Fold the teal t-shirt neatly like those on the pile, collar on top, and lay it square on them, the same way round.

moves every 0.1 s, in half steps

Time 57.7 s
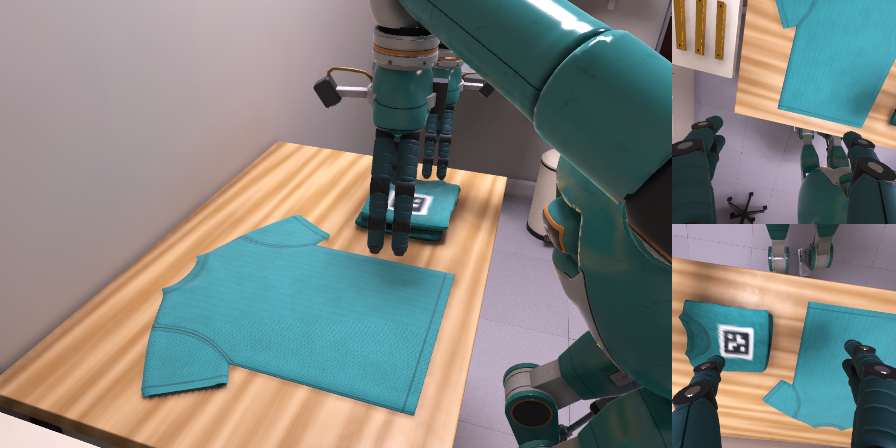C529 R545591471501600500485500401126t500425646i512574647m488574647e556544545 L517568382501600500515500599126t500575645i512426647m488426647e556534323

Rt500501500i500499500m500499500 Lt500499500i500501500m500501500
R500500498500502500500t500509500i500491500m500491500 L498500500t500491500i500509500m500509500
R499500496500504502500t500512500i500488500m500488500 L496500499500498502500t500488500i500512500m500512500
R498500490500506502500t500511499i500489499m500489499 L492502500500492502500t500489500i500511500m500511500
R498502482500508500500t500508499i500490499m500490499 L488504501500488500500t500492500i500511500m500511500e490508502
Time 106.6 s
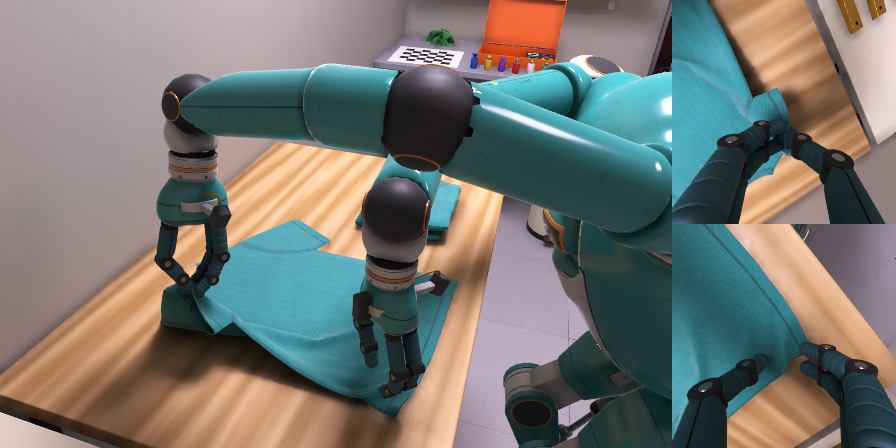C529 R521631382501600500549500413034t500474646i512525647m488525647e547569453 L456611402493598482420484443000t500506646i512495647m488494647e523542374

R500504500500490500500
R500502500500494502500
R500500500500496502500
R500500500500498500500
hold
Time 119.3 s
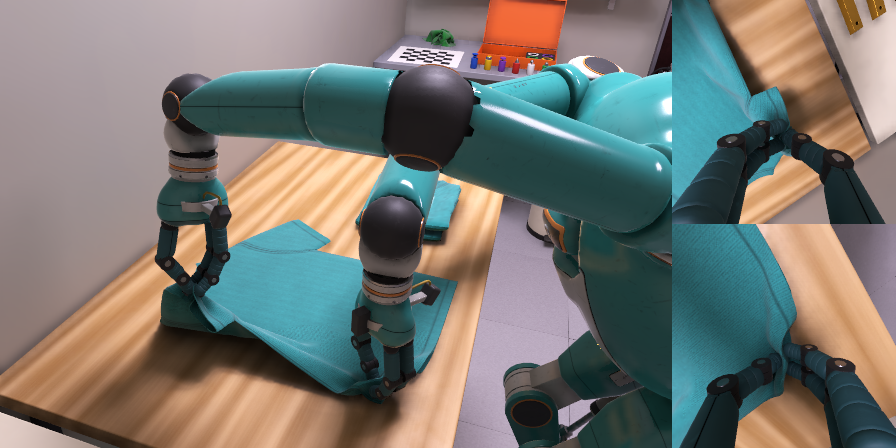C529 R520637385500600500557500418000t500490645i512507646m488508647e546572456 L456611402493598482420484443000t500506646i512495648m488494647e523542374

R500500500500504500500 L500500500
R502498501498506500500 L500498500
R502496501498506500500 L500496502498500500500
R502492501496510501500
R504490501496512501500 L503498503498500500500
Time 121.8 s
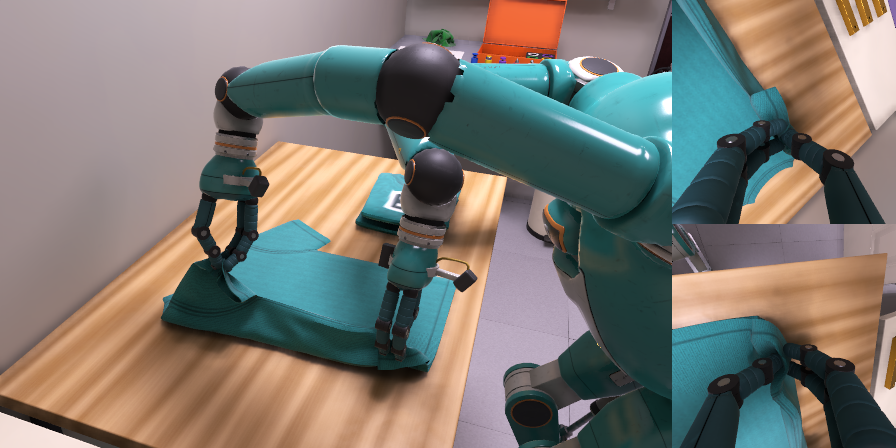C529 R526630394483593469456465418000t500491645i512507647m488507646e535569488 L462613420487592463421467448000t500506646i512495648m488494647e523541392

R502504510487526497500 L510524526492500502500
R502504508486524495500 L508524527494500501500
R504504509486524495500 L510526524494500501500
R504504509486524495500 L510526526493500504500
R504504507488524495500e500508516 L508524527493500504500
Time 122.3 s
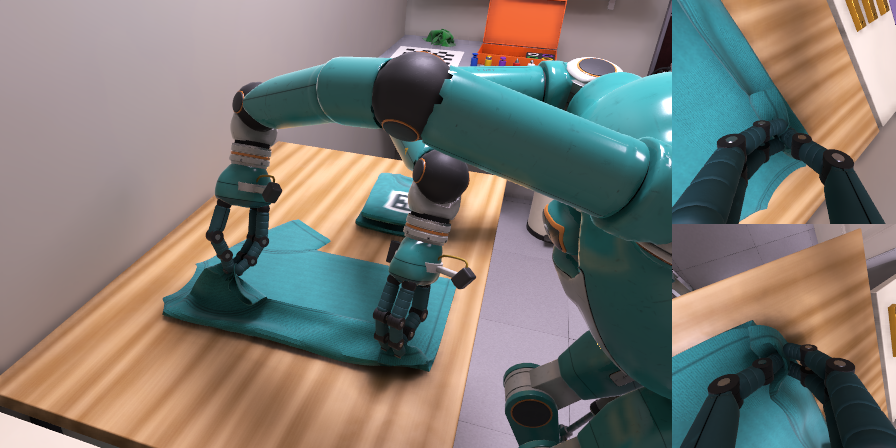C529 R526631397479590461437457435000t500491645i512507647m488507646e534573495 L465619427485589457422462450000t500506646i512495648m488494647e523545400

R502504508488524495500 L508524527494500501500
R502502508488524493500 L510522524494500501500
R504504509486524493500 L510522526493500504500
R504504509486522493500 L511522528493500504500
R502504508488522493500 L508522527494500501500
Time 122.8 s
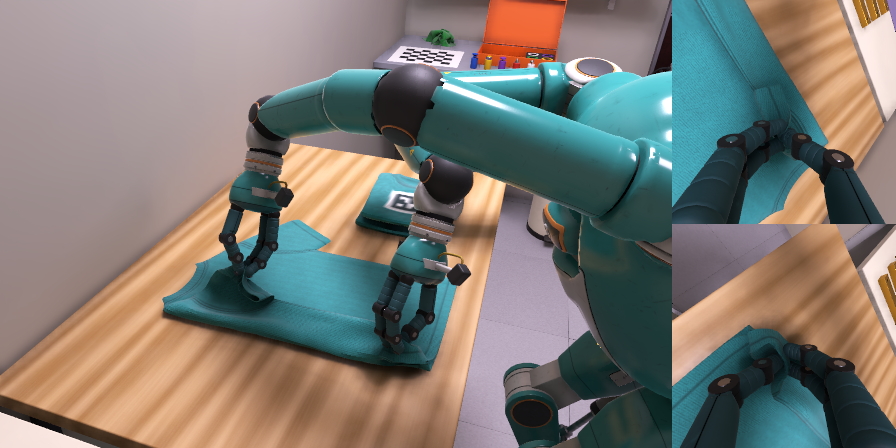C529 R527632399475586456421456457000t500492645i512507647m488507646e534577500 L468625434482585451423457453000t500506646i512495648m488494647e524550410

R501504506488520493500 L508522525494500501500
R503504505490518492500 L507520523494500501500
R504502507490518492500 L510520524494500501500
R501502506490516494500 L507518521497500503500
R501502504493514496500 L506514517497500503500
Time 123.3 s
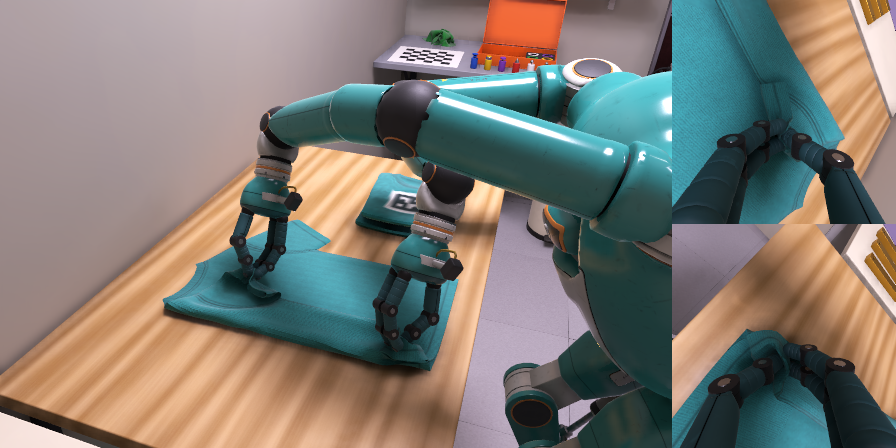C529 R528633400473584452412458476000t500492645i512507647m488507646e535582504 L470631440481583447424454455000t500506646i512495648m488494647e526557418

R501502504495512495500 L505512513496500501500
R501502504495510495500 L505510511496500501500
L502506508
R502500500498502499500e499496504 L499504506
hold
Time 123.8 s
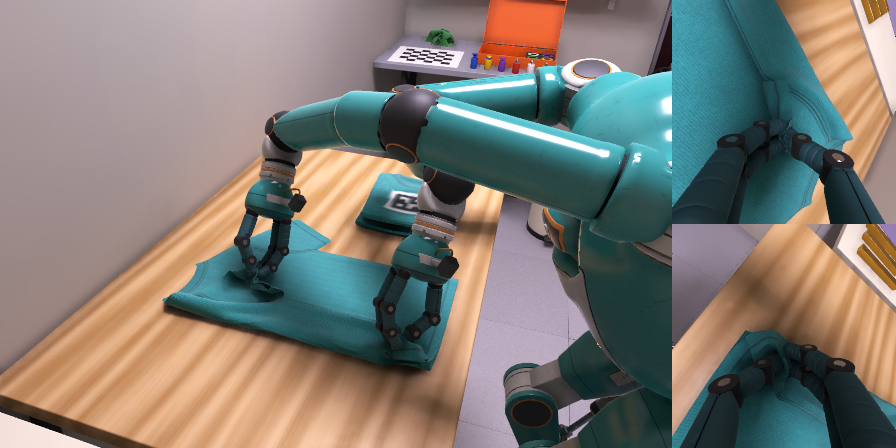C529 R528633401473583451410460484000t500492645i512507647m488507646e535584505 L471633443481581445424452456000t500506646i512494648m488494647e528561421

R500500500500502500500
hold
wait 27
Rt500512494i500489495m500489495 Lt500471481i500523487m500523487
Rt500503497i500498498m500499498 Lt500485490i500510493m500510493
Rt500488500i500513500m500513500 Lt500509497i500490498m500490498
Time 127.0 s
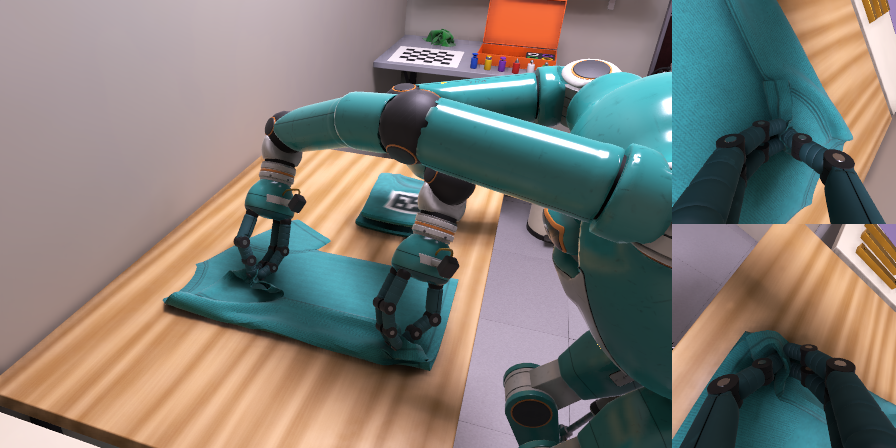C529 R528633401472583451409460485000t500491644i512508646m488508646e535584505 L471633443481581445424452456000t500506646i512494647m488494647e528561421

Rt500480501i500520500m500520500 Lt500522499i500480499m500479499
Rt500479501i500520500m500521500 Lt500525500i500477500m500477500
Rt500488500i500512500m500512500 Lt500517501i500483501m500484501
Rt500496500i500505500 Lt500506501i500493501m500493501
Lm500499500
L502500501
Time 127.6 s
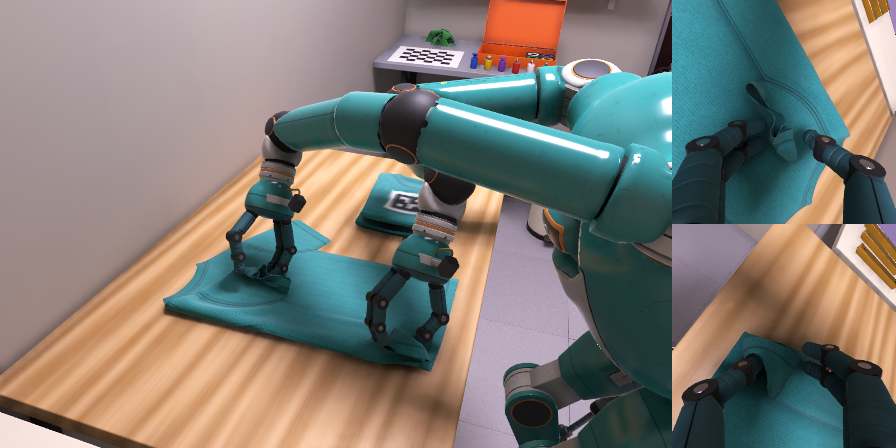C529 R528633401472583451409460485040t500471645i512528646m488528646e535584505 L471633443481581445424452456041t500530646i512471647m488472646e528561421

Li500501500
R500500502 L500498502
R500498502
R500498502 L500498502
R500496502 L500498502
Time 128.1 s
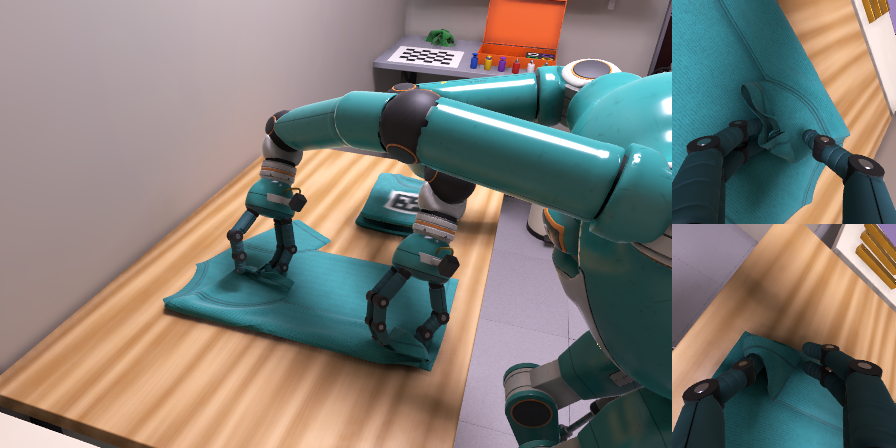C529 R528633401472583451409460485040t500471645i512528646m488528646e535584505 L471633444481581445424452456040t500529646i512472647m488472646e528561422

R500496502 L501496504
R500496502 L501494504
R503494503 L501494504
R503494503 L502494501502500500500
R503492503 L502492501504500499500
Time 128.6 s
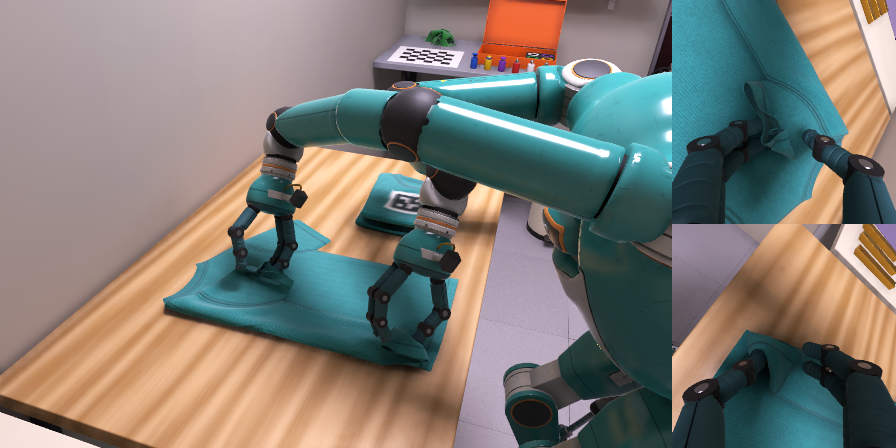C529 R528631402472583451409460485040t500471645i512528646m488528646e535583506 L471631445481582445424452456040t500529646i512472647m488472646e528560422

R505490503 L500490502504500499500
R505488505 L501490504503500497500
R504488507 L501486504505500497500
R502486510498498500500 L500482502508500498500
R503482512 L500476502508500498500
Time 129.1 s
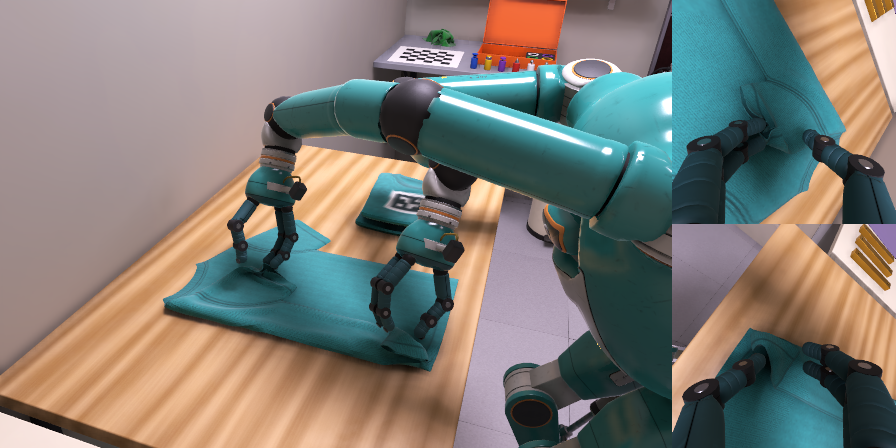C529 R529628404472582450410460484040t500471645i512528646m488528646e535581508 L471628445482584450423456454040t500529646i512472647m488472646e527557420

R504480516498498499500 L500472502509500496500
R507476519495498497500 L502468501511500495500
R507474521495498497500 L500464500513500495500
R507472523496498499500 L500460500515500494500
R505474521496498499500 L500462500515500494500e500466475
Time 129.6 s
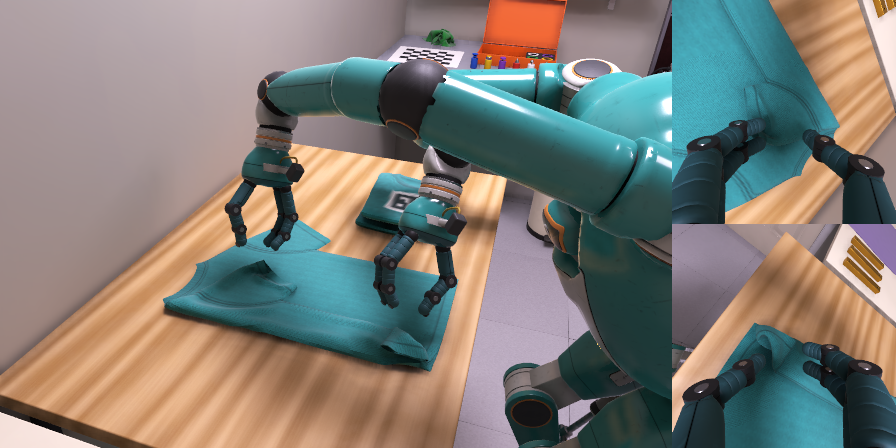C529 R531621409474581447409461484040t500471645i512528646m488528646e536579515 L472619446486590459421465449040t500529646i512472647m488472646e526549413

R504480518496498499500 L500470500512500497500
R503486512498498499500 L500480498506500499500
hold
L500498500
R500500500
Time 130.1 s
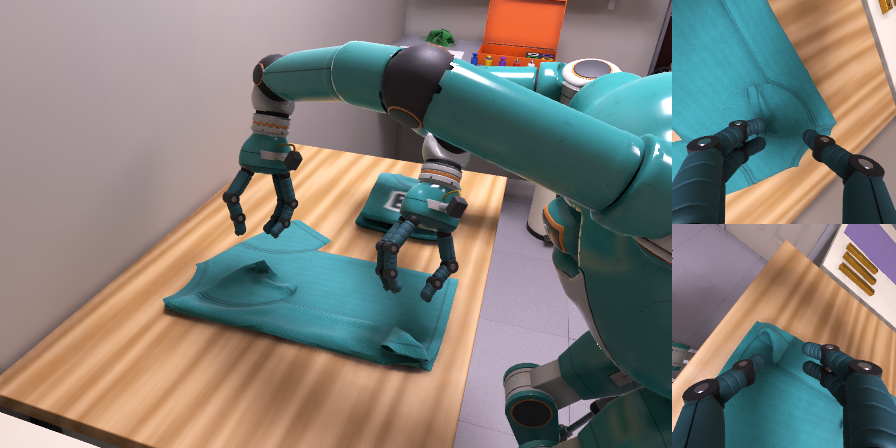C529 R531618411476580445409461484040t500471645i512528646m488528646e537578519 L472614446487593464421469447040t500529646i512472647m488472646e527545411

L500500500502500500500
hold
hold
Rt500494500i500506500m500506500 L499496494500502498500
Rt500485500i500515500m500514500 L499492486501506496500
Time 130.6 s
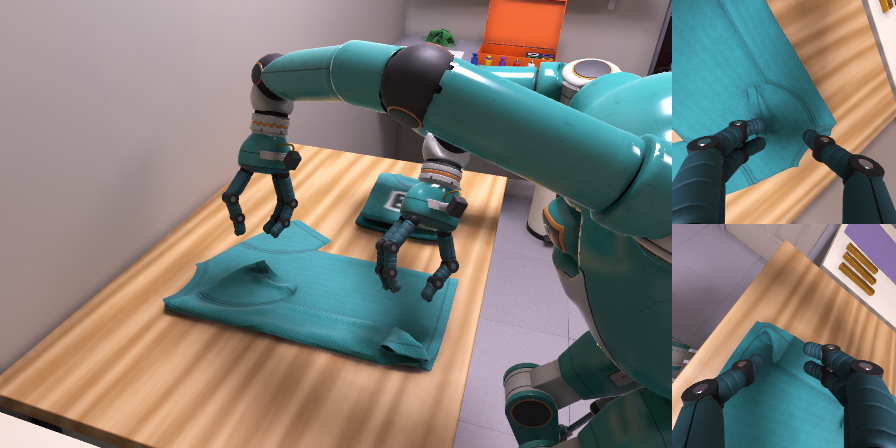C529 R531618412476580445409461484046t500468645i512531647m488531646e537578519 L472614445488593465420470448040t500529646i512472647m488472646e526545410

R499502496501500498500t500478500i500522500m500521500 L498484474504512493500
R497502495505500497500t500483500i500517500 L496478466506518492500
R497502495505498497500m500510500 L496474458508522490500
R497500495505498497500 L497472453507524488500
R496502493507500496500 L497472451508524490500
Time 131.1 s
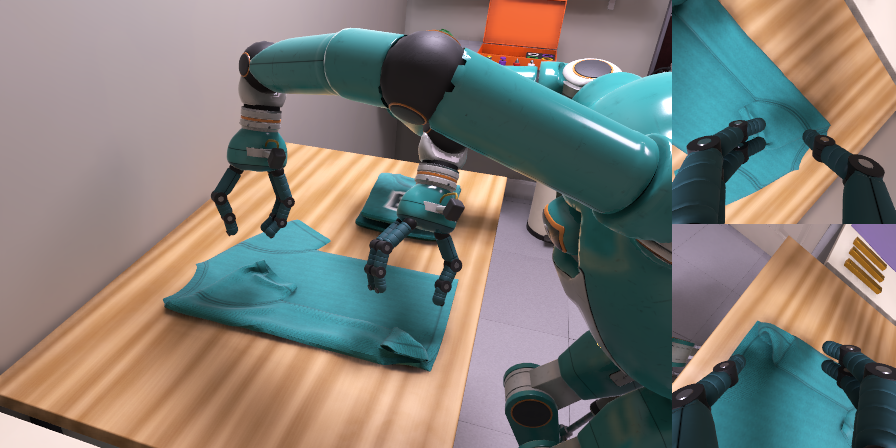C529 R531618410479583448408465482084t500449645i512550647m488550647e536576516 L471607435491596473409481463040t500529646i512472647m488472646e525538396

R496502493509500494500 L498474449508526490500
R496504493511498493500e495482479 L498474447508528490500
R494504491511498495500 L498476449506528490500
R494504491511498493500 L501478452506528490500
R494504493511498493500 L501480452506528490500
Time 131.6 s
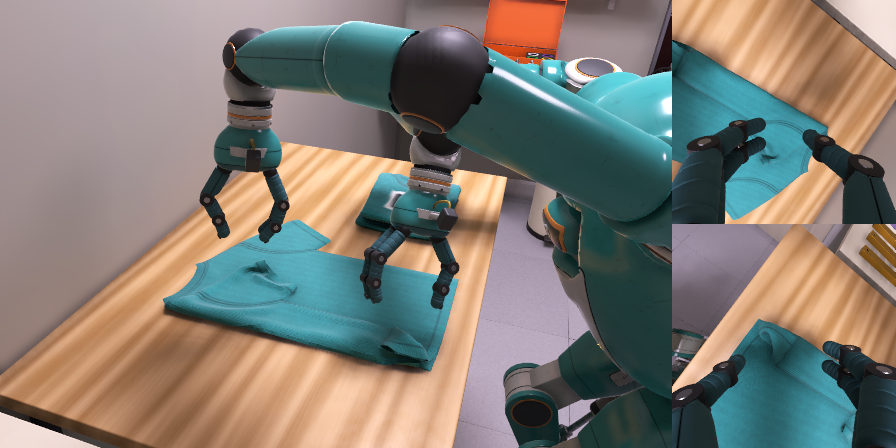C529 R529620408484589457407473477084t500448645i512550647m488550647e535573510 L471601421494598482401491487040t500529646i512472647m488472646e526534379

R494504493511500493500 L501482451506530492500
R496504491511500493500 L501486451504530493500
R494504491513500493500 L503488450504530493500
R494506491515498492500 L505492452503530493500
R493506489517498492500 L505492452503532495500
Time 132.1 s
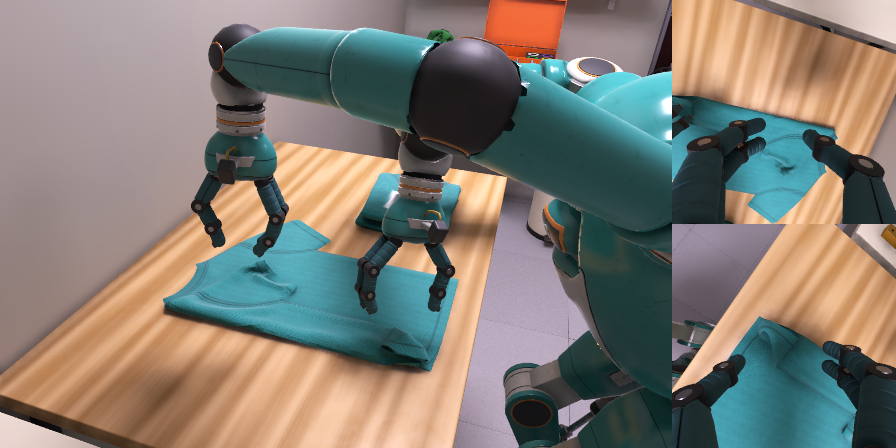C529 R528621406491594468405482473084t500448645i512550647m488550647e534570502 L472597408496599488401498516040t500529646i512472647m488472646e528533365

R493504489517498492500 L505492453505532495500
R493506489516498490500 L505494452505532495500e515498457
R491506490518498490500 L505494452503534495500
R491506490519498491500 L507492453503534495500
R491508490517500492500 L509494453503534495500
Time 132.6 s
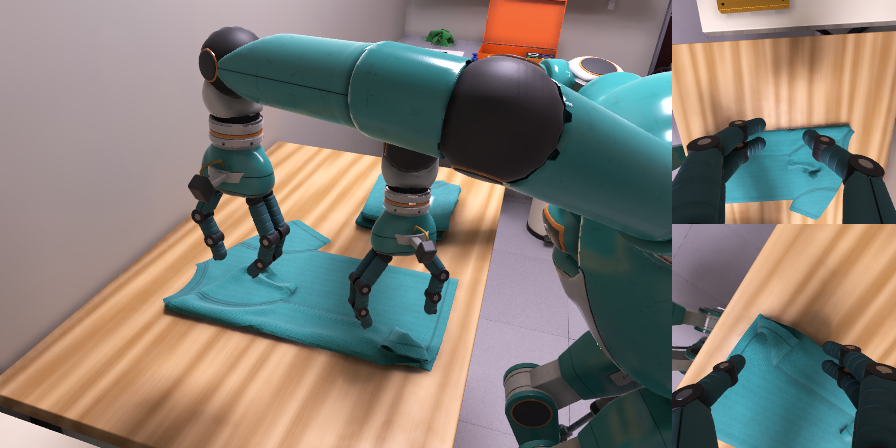C529 R526623404500599484405495469084t500448645i512550647m488550647e535568490 L473595395497600494411501546040t500529646i512472647m488472646e532534352

R492510492515500492500 L509496453503534497500
R494510493515498492500 L509494453503534497500
R496510493513498493500 L511494452503534497500
R499510494511500495500 L512496454501536498500
R497510497509500496500 L512496454501536498500
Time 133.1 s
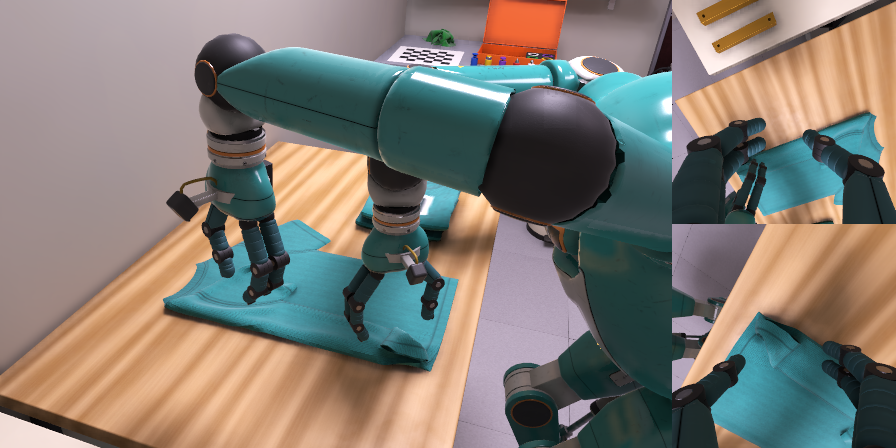C529 R525626402506600496405505469084t500448645i512550647m488550647e536568480 L476594382498600497431501572040t500529646i512472647m488472646e537536341

R498512499507500496500 L514496454503536497500
R500516500508500498500 L514496454501538498500
R500518500 L514498454502538500500
R500516498504500499500 L516498453502538500500
R500516498 L516498455501536498500
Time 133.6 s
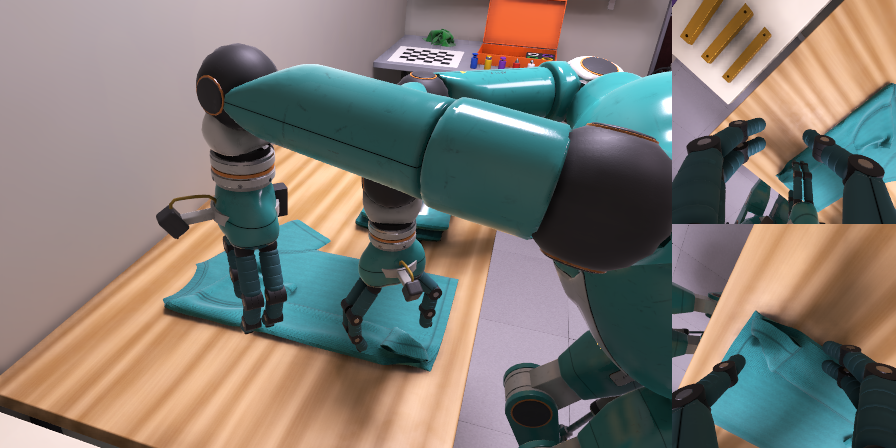C529 R525630402508600502405508469084t500448645i512550647m488550647e537570476 L480593369499600500461500592040t500529646i512472647m488472646e544539331

R500514500502500500500 L515498459500534498500e521504476
R500512500502500500500 L513500466500530500500e520500481
R500508500 L510500475500522500500
R500506500 L506500484500514500500
hold
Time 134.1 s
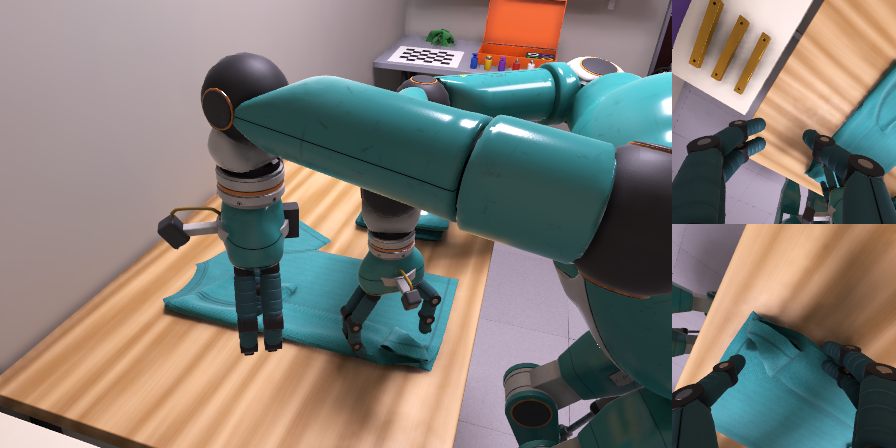C529 R525633402508600503405509469084t500448645i512550647m488550647e537571475 L483593362500600501481499598040t500529646i512472647m488472646e548540326

hold
L500500500
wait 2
R504500501
R509500504
R515502505e498492509
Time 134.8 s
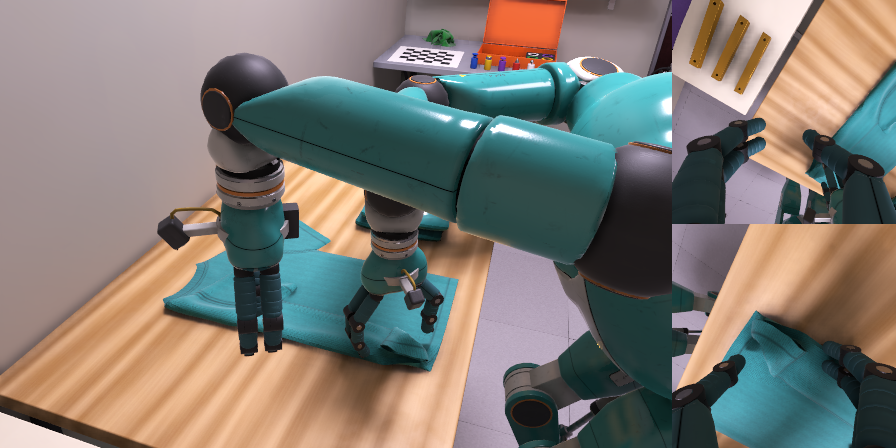C529 R526633403508600503405509469084t500448645i512550647m488550647e537572475 L483593362500600500481500598040t500529646i512472647m488472646e548540326

R520502508
R527500508
R529502510
R531502509
R529502510
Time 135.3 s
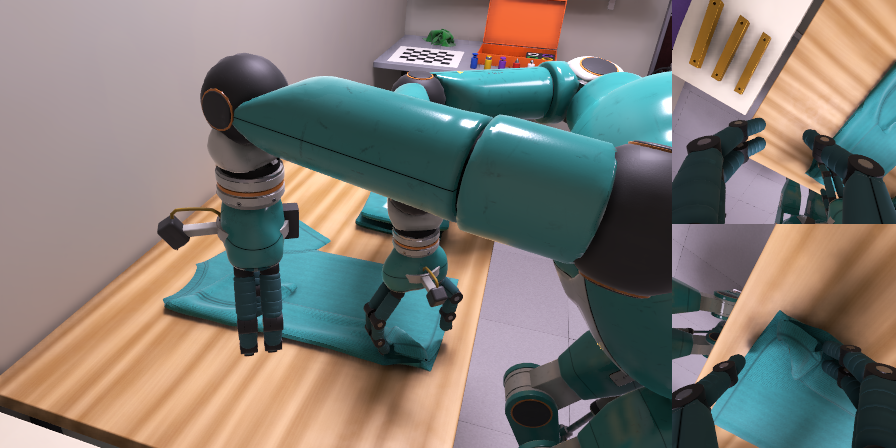C529 R534633405508600503405509469084t500448645i512550647m488550647e536571479 L483593362500600500481500598040t500529646i512472647m488472646e548540326

R529502510
R531502509
R531500509
R529500510
R529502512
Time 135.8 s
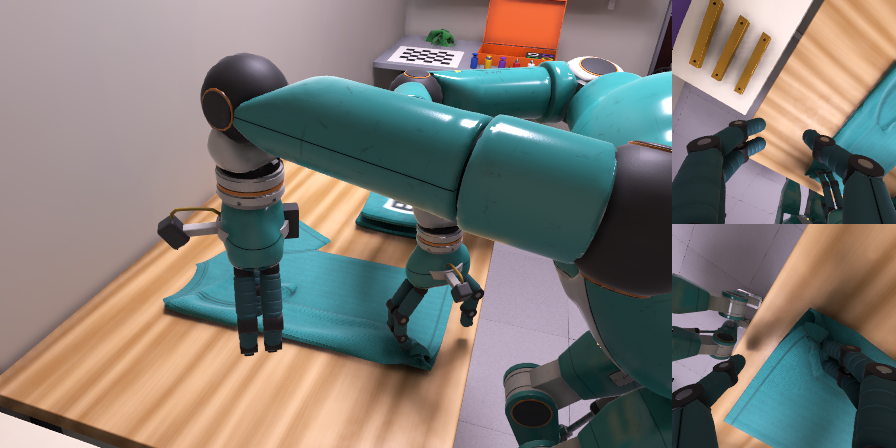C529 R542633408508600503405509469085t500448645i512550647m488550647e536571482 L483593362500600500481500598040t500529646i512472647m488472646e548540326

R531502511
R531500509
R529500508
R527500508
R523500509
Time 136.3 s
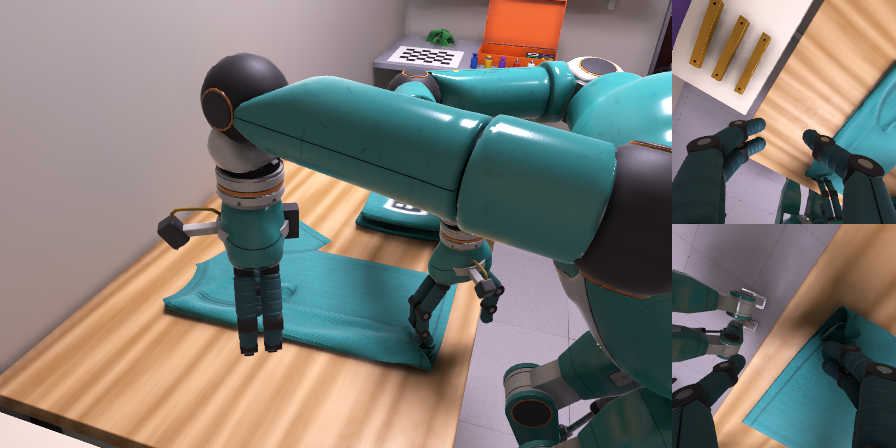C529 R550633411508600503405509469085t500448645i512550647m488550647e535572484 L483593362500600500481500598040t500529646i512472647m488472646e548540326

R518500506
R511500504
R506500501
hold
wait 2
R500498500t500511500i500492500m500491500
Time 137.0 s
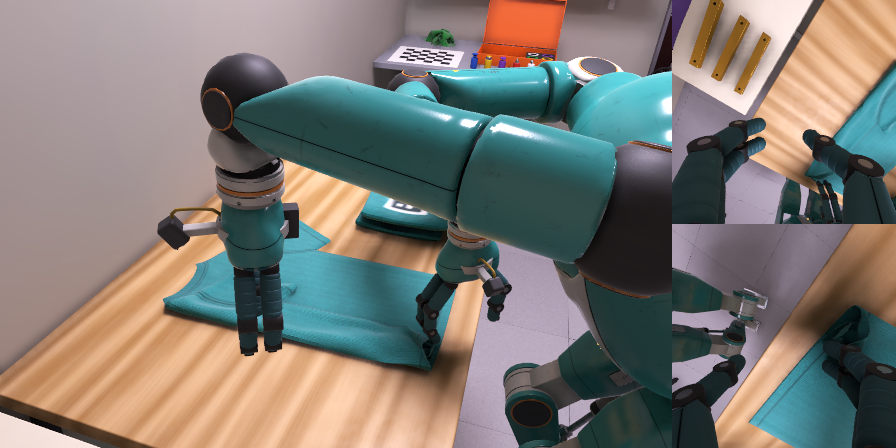C529 R552633411508600503405509469085t500448645i512550647m488550647e535572485 L483593362500600500481500598040t500529646i512472647m488472646e548540326

R502494500t500514500i500488500m500488500
R502488500i500488500m500488500
R504484501i500488500m500488500e500484500
R504480501t500507500i500488500m500488500
R505476503t500501500i500499500m500499500
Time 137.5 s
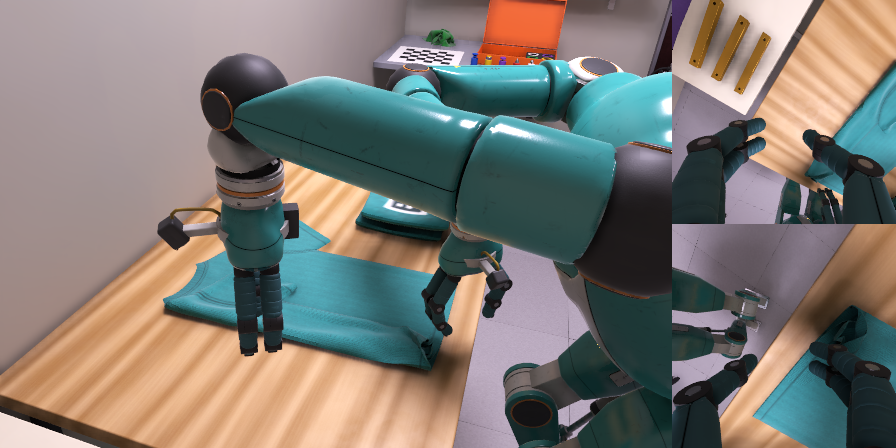C529 R553630411508600503405509469053t500463646i512534647m488533647e535569485 L483593362500600500481500598040t500529646i512472647m488472646e548540326

R503474505t500506499i500497499m500497499
R502474508t500503500i500496500m500496500
R499472513t500505500
R496470519500498502500t500504500i500495500m500496500
R491468533499494502500i500498500
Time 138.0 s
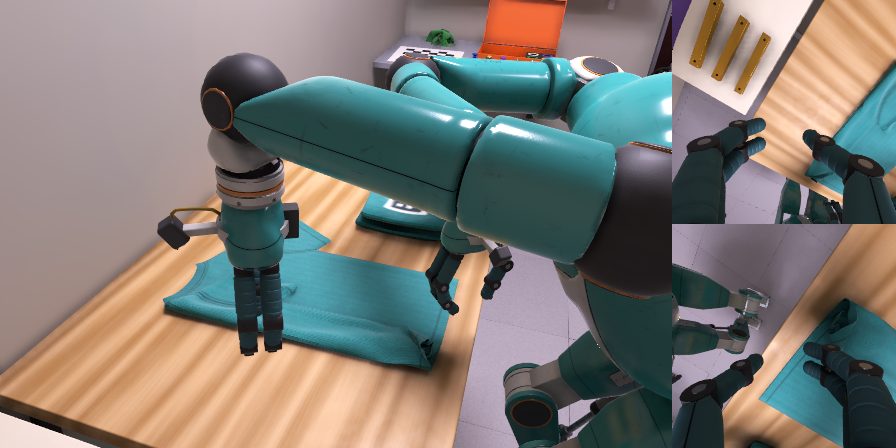C529 R553622414508600503405508469042t500469645i512528647m488528646e535565488 L483593362500600500481500598040t500529646i512472647m488472646e548540326

R484466547499490502500t500509498i500493499m500493499
R478466563499486504500t500502500i500498500m500499500
R472464572497484505500t500506499i500495499m500495499
R470464581497482505500t500497501i500502500m500502500
R467466586499482504500m500502501
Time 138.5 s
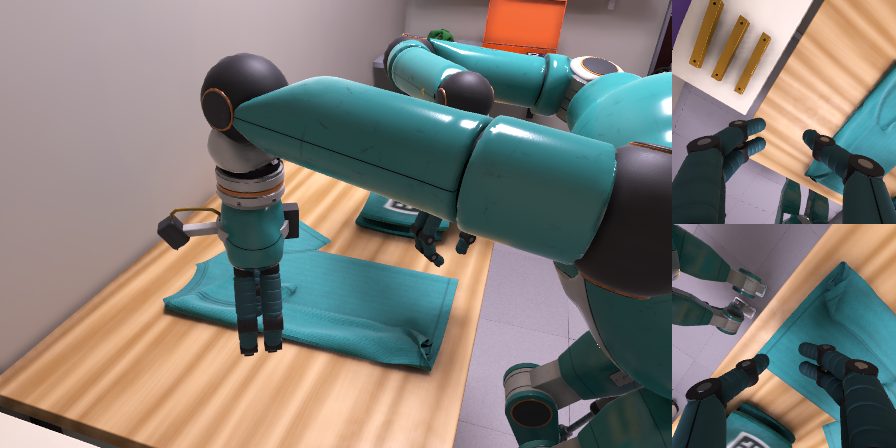C529 R546613432503600500410503456031t500475645i512524646m488524646e535561507 L483593362500600500481500598040t500529646i512472647m488472646e548540326

R465468588501482504500i500503501m500503501e519482590
R465472588501480504500
R467476584501480504500
R468480582500482502500
R468482580500484500500
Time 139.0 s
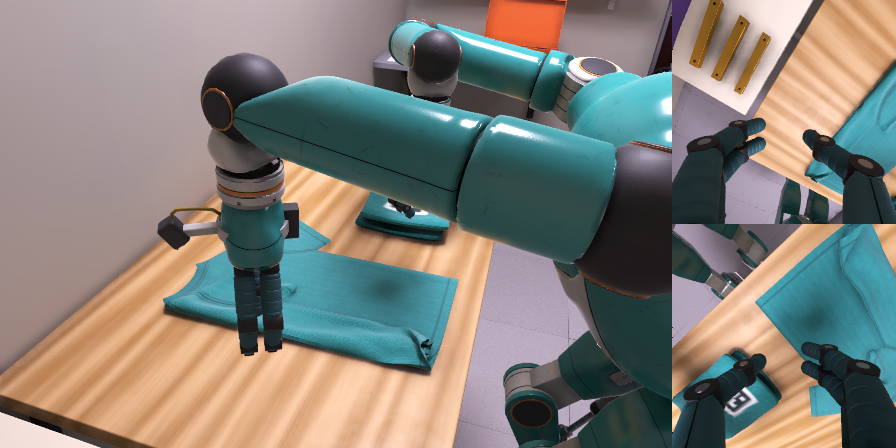C529 R537605455500600500419500441038t500472645i512527647m488527647e542558530 L483593362500600500481500598040t500529646i512472647m488472646e548540326

R469484577502484500500
R469486577502482500500
R467488578502482500500
R468488580502482500500
R468488580500482500500
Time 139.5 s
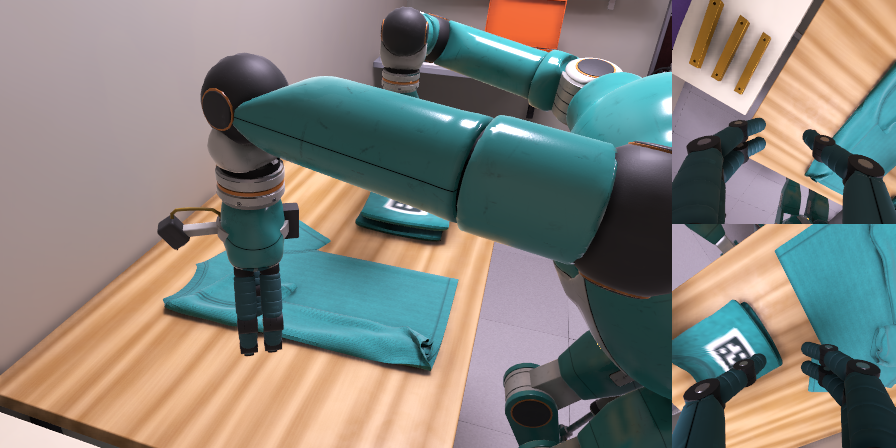C529 R528602476501600500430500428038t500472645i512527647m488527647e552560546 L483593362500600500481500598040t500529646i512472647m488472646e548540326

R466488582500482502500
R466488582502480501500e541494544
R464490583502480500500
R465492584500480500500
R465494586500480500500
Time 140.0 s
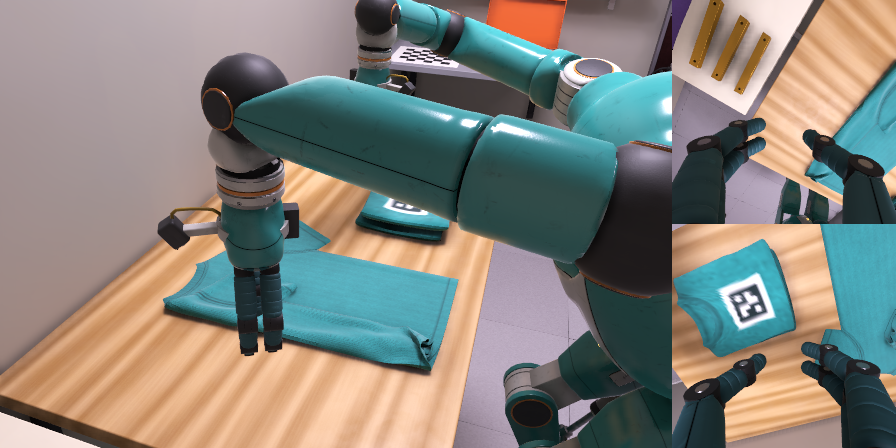C529 R518599499501600499444500417038t500472645i512527647m488527647e562559558 L483593362500600500481500598040t500529646i512472647m488472646e548540326

R465494584502480501500
R467496576502482501500
R473496566502484500500
R481498550500488500500
R487500532500492502500
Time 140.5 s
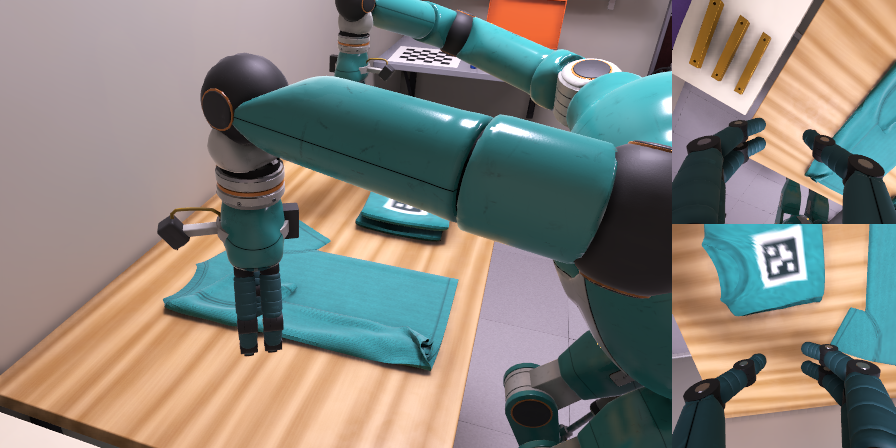C529 R510598518501600499458500409038t500472645i512527647m488527647e568560562 L483593362500600500481500598040t500529646i512472647m488472646e548540326

R493500514
hold
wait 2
R500500500
B500501500
L502500501 B500502499
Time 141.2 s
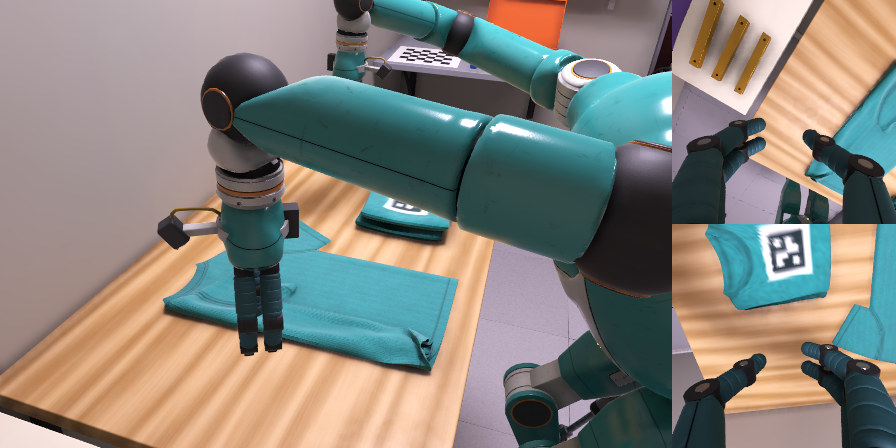C529 R509598520500600500459500409038t500472645i512527647m488527647e568560562 L483593362500600500481500598040t500529646i512472647m488472646e548540326

L505500503 B500503498
L505500503 B501504498
L505500505 B501505498
L503500505500498500500 B501505497
L505500505 B501506497
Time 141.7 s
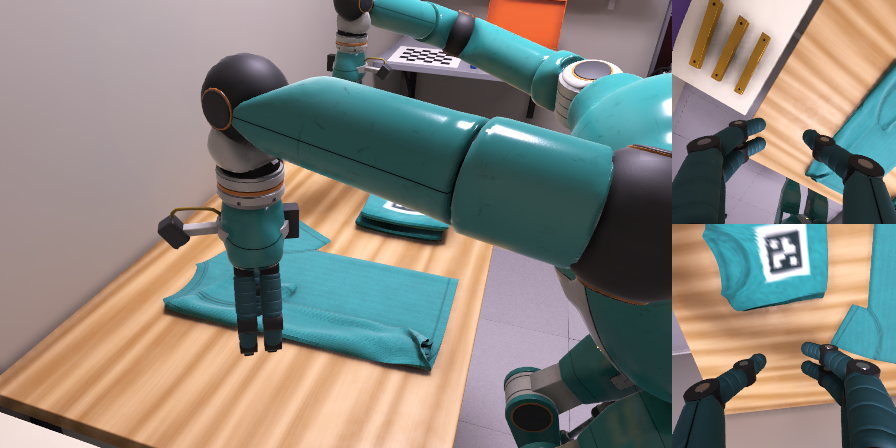C529 R509598519500600500459500409038t500472645i512527647m488527647e569560561 L483593362500600500481500598040t500529646i512472647m488472646e547540324

L508500506 B501508497
L510500508500498500500 B501509496
L510500508 B501509495
L511500510500498500500 B501510495
L511500512 B501511495
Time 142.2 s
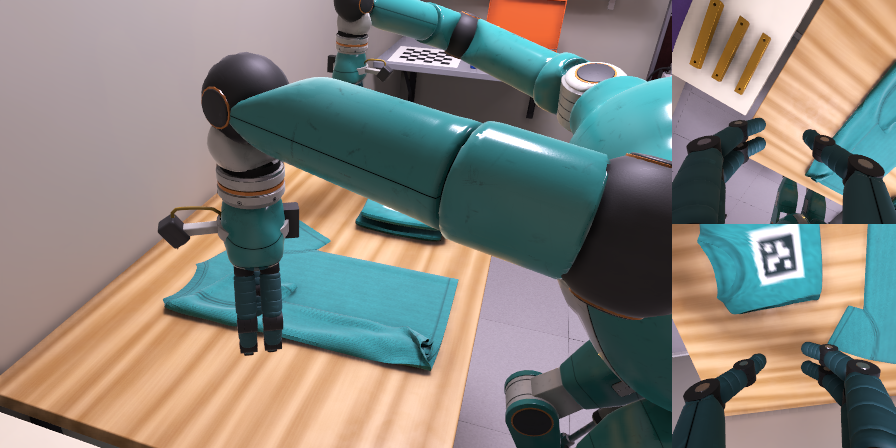C529 R509598516500600500457500410038t500472645i512527647m488527647e569560557 L483593362500600500481500598040t500529646i512472647m488472646e545540320

L511500510500498500500 B501511494
L513500509 B501512494
L513500513500498500500 B502513494
L513500513500496500500 B502514493
L513502513 B502514493
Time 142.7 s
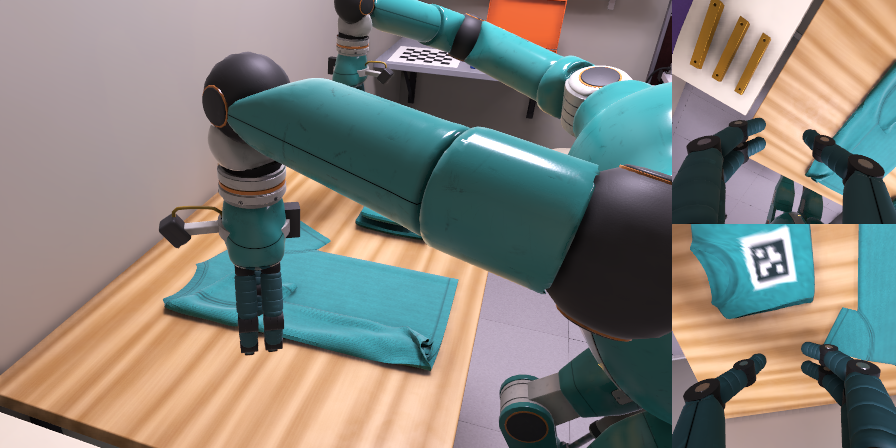C529 R509598512500600500455500411038t500472645i512527647m488527647e570560552 L483593362499600500481500598040t500529646i512472647m488472646e541539315

L515500513502498500500 B502514493
L516498515502496500500 B502515493
L516500515 B501516492
L516502515500498500500 B501516492
L518500514500496500500 B502516492
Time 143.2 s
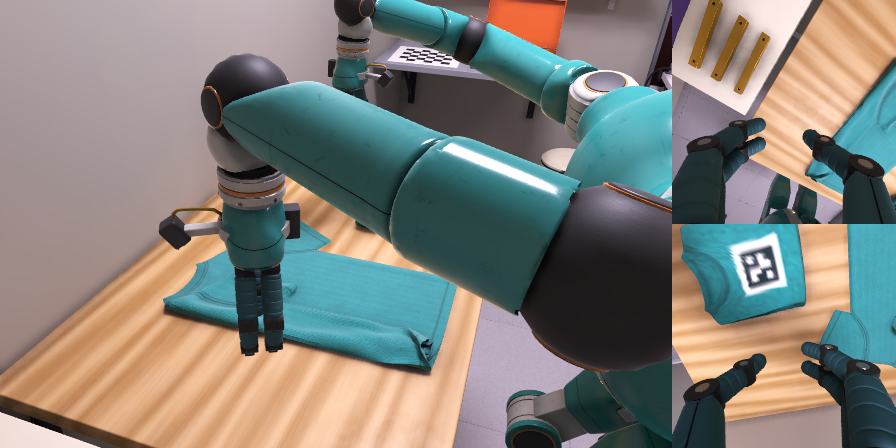C529 R509598508500600500452500412038t500472645i512527647m488527647e571560545 L483593362500600500481499598040t500529646i512472647m488472646e536539309

L516500517 B502516492
L514500517500496498500 B502517492
L518500516 B502517492
L518500514500498500500 B502517492
L516500517500496500500 B502517492
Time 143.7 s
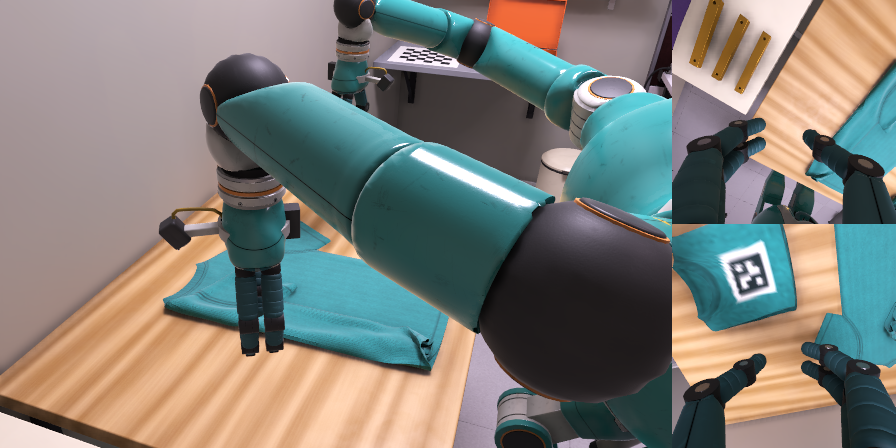C529 R509598502500600500450500413038t500472645i512527647m488527647e572560538 L483593362500600500481500598040t500529646i512472647m488472646e530539304

L516500517500496500500 B502517491
L518500514 B502517492
L518500516500498500500 B502517492
L516500517500496500500 B502517492
L516500517500496500500 B502517492
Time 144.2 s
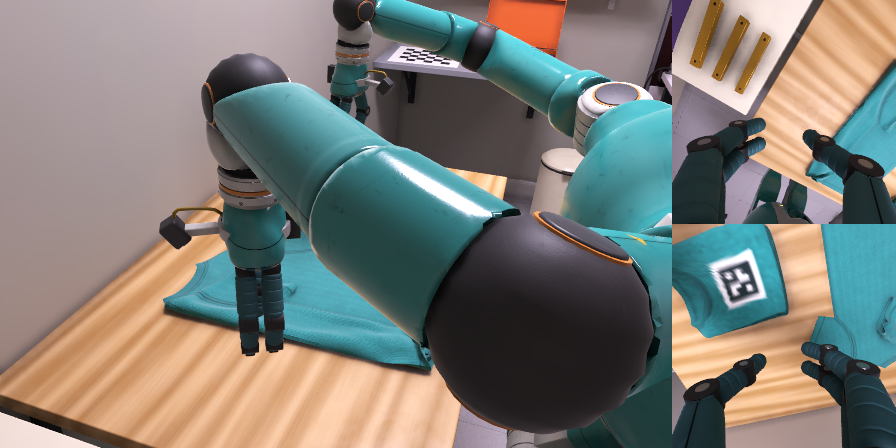C529 R508598497500600500447500415038t500472645i512527647m488527647e573560531 L483593362500600500481500598040t500529646i512472647m488472646e522538299

L516500515 B502516492
L518500514502496500500e503490503 B502516492
L516500515 B502516492
L516500515500498500500 B502515493
L515502513500498498500 B502514493
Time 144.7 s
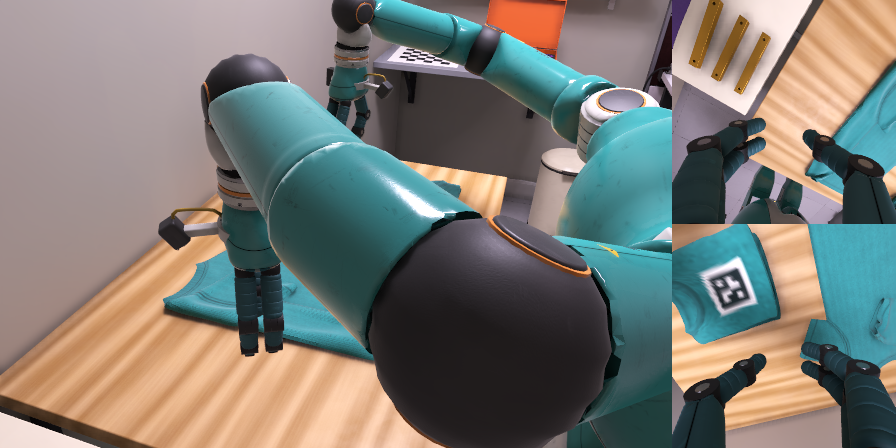C529 R508598492500600500445500417038t500472645i512527647m488527647e573560524 L483593362500600500481500598040t500529646i512472647m488472646e516536295

L513500513500496500500 B502514493
L513500513 B502514493
L513500511500498500500 B502513494
L513500511 B501512494
L511498512500498500500 B501512494
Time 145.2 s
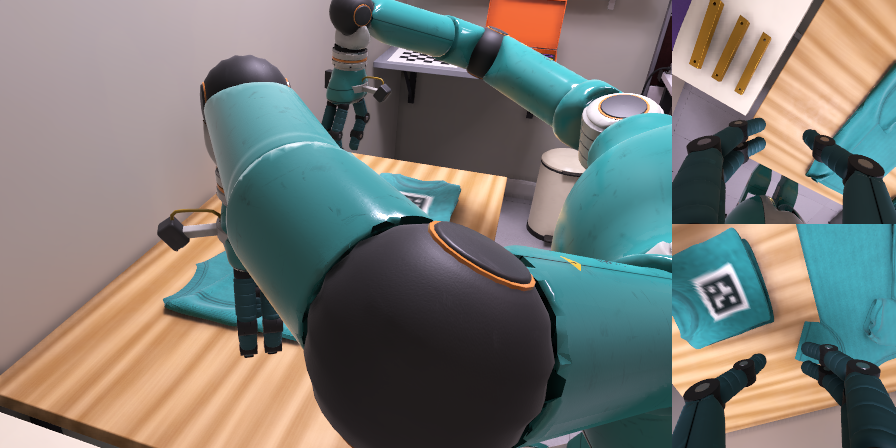C529 R507598488500600500443500418038t500472645i512527647m488527647e573560519 L483593362500600500481500598040t500529646i512472647m488472646e510535292

L513498511500498500500 B501511495
L511500510500498500500 B501510495
L508502508500498500500 B501509495
L508500508 B501508496
L508500508500498500500 B501508497
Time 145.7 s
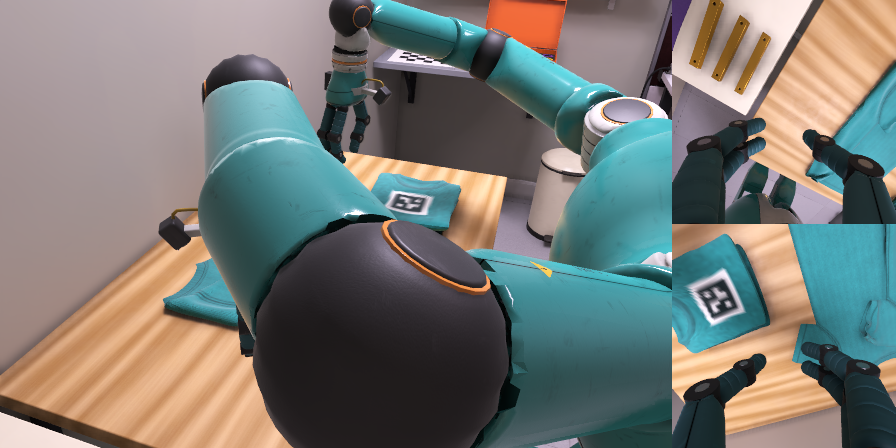C529 R507598486500600500441500419038t500472645i512527647m488527647e574560514 L483593362500600500482500598040t500529646i512472647m488472646e505534291

L508500506 B501507497
L505500505 B501506497
L505500505 B501505497
B500504498
L502500501500498500500
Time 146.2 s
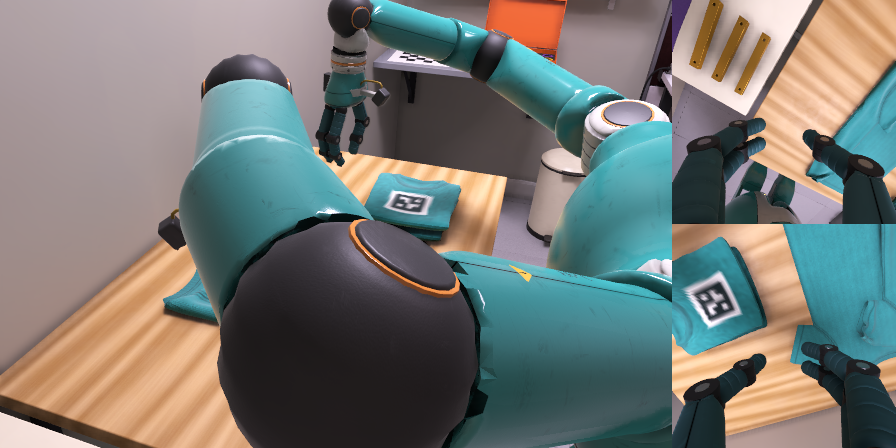C529 R506598484500600500440500420038t500472645i512527647m488527647e574560512 L483593362500600500482500598040t500529646i512472647m488472646e503534290

L502500501 B500502499
hold
hold
hold
hold
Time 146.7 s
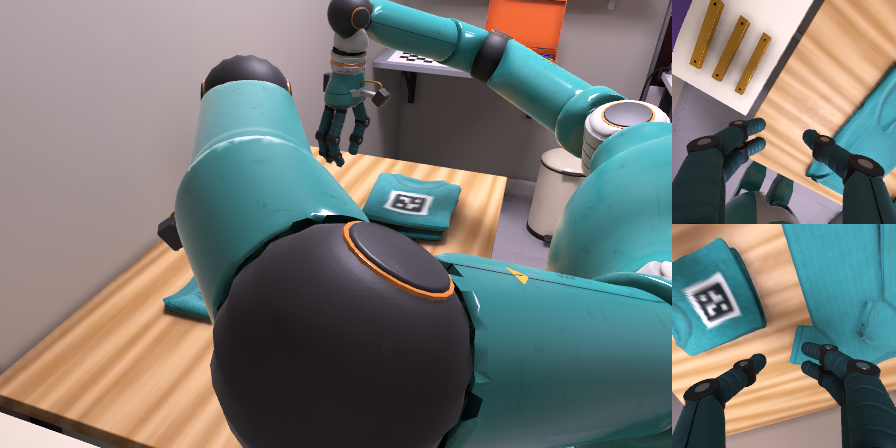C529 R506598483500600500440500420038t500472645i512527647m488527647e574560512 L483593362499600500481500598040t500529646i512472647m488472646e502534290

R498502500500498500500 L506500507500502500500
R494504501500496500500 L511502514500506500500
R490508502500492500500 L520502524500512500500
R486512503500490500500 L529502534500516500500
R482514504500488500500 L537506545500520500500
